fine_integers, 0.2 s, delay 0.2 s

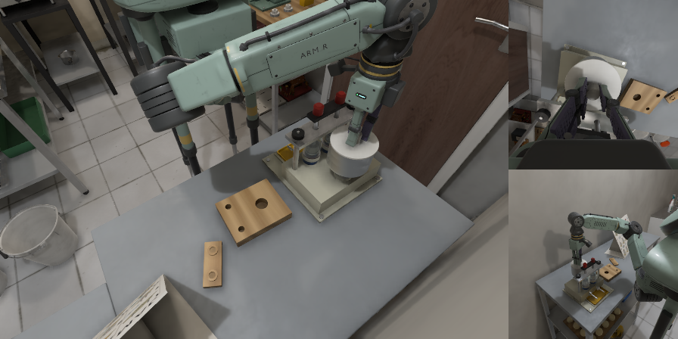R 610 120 198, 0 0 -100, 32 -95 0, 20. Base. Camera 868 -249 609, -56 27 -78, 50 86 -6
61033,11956,19845,30978,5059,-27,2002,0,0,0

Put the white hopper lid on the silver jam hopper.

61026,11945,19787,30955,5056,-149,3321,-4,-5,0
